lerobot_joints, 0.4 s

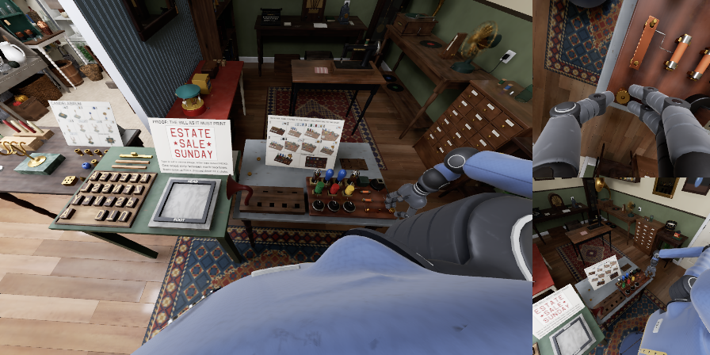R joints 99 114 -128 113 -64 -15 93, 260 -756 71, 0 0 -100, 99 -10 0, 22, tips 0 -23 177, 15 22 179, -15 22 178. Torso joints 848. Base. Head -20 54. Camera 119 -36 877, 55 -19 -81, -34 -94 -1
{"j1.pos": 98.8, "j2.pos": 113.5, "j3.pos": -127.6, "j4.pos": 112.5, "j5.pos": -63.7, "j6.pos": -14.6, "j7.pos": 92.6, "grip.pos": 15, "thumb_x.pos": 0.0, "thumb_y.pos": -23.2, "thumb_z.pos": 176.9, "index_x.pos": 15.2, "index_y.pos": 21.7, "index_z.pos": 178.6, "middle_x.pos": -15.2, "middle_y.pos": 21.7, "middle_z.pos": 178.5, "t1.pos": 847.7, "forward.pos": 0.0, "left.pos": 0.0, "turn_left.pos": 0.0, "pan.pos": -20.1, "tilt.pos": 54.4}

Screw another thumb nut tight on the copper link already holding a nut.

{"j1.pos": 93.7, "j2.pos": 112.0, "j3.pos": -125.1, "j4.pos": 112.5, "j5.pos": -60.9, "j6.pos": -13.2, "j7.pos": 47.3, "grip.pos": 15, "thumb_x.pos": 0.0, "thumb_y.pos": -22.9, "thumb_z.pos": 176.9, "index_x.pos": 15.2, "index_y.pos": 22.0, "index_z.pos": 178.5, "middle_x.pos": -15.2, "middle_y.pos": 21.2, "middle_z.pos": 178.4, "t1.pos": 846.6, "forward.pos": 0.0, "left.pos": 0.0, "turn_left.pos": 0.0, "pan.pos": -20.0, "tilt.pos": 54.4}
